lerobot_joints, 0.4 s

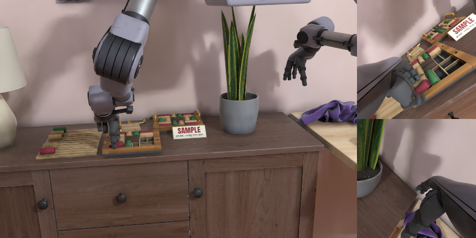R joints -37 28 137 9 -61 23, 301 -328 185, 0 1 -100, 100 0 0, 96, tips 15 -12 123, 26 105 124, 5 106 125, -16 106 122, -40 102 103. L joints -41 29 110 26 -24 -3, 267 373 44, 10 -3 -99, -97 21 -10, 35, tips 15 -21 124, 23 -71 125, 5 -71 126, -11 -41 60, -27 -38 55. Torso joints 599. Base. Camera -1003 505 499, 92 -26 -29, -28 -96 -3
{"right_j1.pos": -37.0, "right_j2.pos": 28.2, "right_j3.pos": 137.0, "right_j4.pos": 9.2, "right_j5.pos": -61.0, "right_j6.pos": 23.2, "right_grip.pos": 100, "right_thumb_x.pos": 15.0, "right_thumb_y.pos": -12.0, "right_thumb_z.pos": 123.1, "right_index_x.pos": 25.9, "right_index_y.pos": 105.4, "right_index_z.pos": 124.4, "right_middle_x.pos": 5.0, "right_middle_y.pos": 106.3, "right_middle_z.pos": 125.3, "right_ring_x.pos": -16.1, "right_ring_y.pos": 106.2, "right_ring_z.pos": 121.7, "right_little_x.pos": -39.7, "right_little_y.pos": 102.0, "right_little_z.pos": 103.2, "left_j1.pos": -40.8, "left_j2.pos": 29.2, "left_j3.pos": 110.3, "left_j4.pos": 26.4, "left_j5.pos": -24.5, "left_j6.pos": -3.5, "left_grip.pos": 36, "left_thumb_x.pos": 15.3, "left_thumb_y.pos": -20.8, "left_thumb_z.pos": 124.0, "left_index_x.pos": 22.6, "left_index_y.pos": -70.6, "left_index_z.pos": 125.1, "left_middle_x.pos": 5.0, "left_middle_y.pos": -70.8, "left_middle_z.pos": 125.6, "left_ring_x.pos": -11.5, "left_ring_y.pos": -40.8, "left_ring_z.pos": 59.9, "left_little_x.pos": -27.2, "left_little_y.pos": -38.0, "left_little_z.pos": 54.6, "t1.pos": 599.0, "forward.pos": 0.0, "left.pos": 0.0, "turn_left.pos": 0.0}

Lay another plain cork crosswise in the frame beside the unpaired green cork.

{"right_j1.pos": -37.1, "right_j2.pos": 28.3, "right_j3.pos": 137.0, "right_j4.pos": 9.2, "right_j5.pos": -61.0, "right_j6.pos": 23.4, "right_grip.pos": 100, "right_thumb_x.pos": 15.0, "right_thumb_y.pos": -12.0, "right_thumb_z.pos": 123.1, "right_index_x.pos": 25.9, "right_index_y.pos": 105.4, "right_index_z.pos": 124.4, "right_middle_x.pos": 5.0, "right_middle_y.pos": 106.3, "right_middle_z.pos": 125.3, "right_ring_x.pos": -16.1, "right_ring_y.pos": 106.2, "right_ring_z.pos": 121.8, "right_little_x.pos": -39.7, "right_little_y.pos": 102.0, "right_little_z.pos": 103.2, "left_j1.pos": -40.2, "left_j2.pos": 42.3, "left_j3.pos": 109.4, "left_j4.pos": 30.8, "left_j5.pos": -23.8, "left_j6.pos": 5.0, "left_grip.pos": 38, "left_thumb_x.pos": 15.3, "left_thumb_y.pos": -20.6, "left_thumb_z.pos": 123.9, "left_index_x.pos": 22.7, "left_index_y.pos": -72.4, "left_index_z.pos": 125.1, "left_middle_x.pos": 5.0, "left_middle_y.pos": -73.0, "left_middle_z.pos": 125.1, "left_ring_x.pos": -11.4, "left_ring_y.pos": -40.0, "left_ring_z.pos": 65.2, "left_little_x.pos": -27.1, "left_little_y.pos": -37.8, "left_little_z.pos": 59.0, "t1.pos": 599.0, "forward.pos": -0.1, "left.pos": 0.2, "turn_left.pos": 0.0}
